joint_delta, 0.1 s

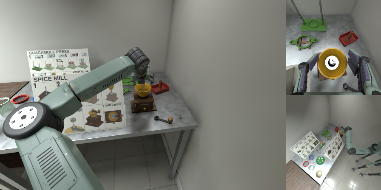R joints -47 100 75 104 105 74 -54, 850 -86 180, 62 -16 -77, -14 -99 9, 85. Torso joints 617. Base. Head -7 37. Camera 242 -11 542, 80 -10 -60, -12 -99 0

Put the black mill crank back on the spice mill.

R502505495503494510484503 B500500500
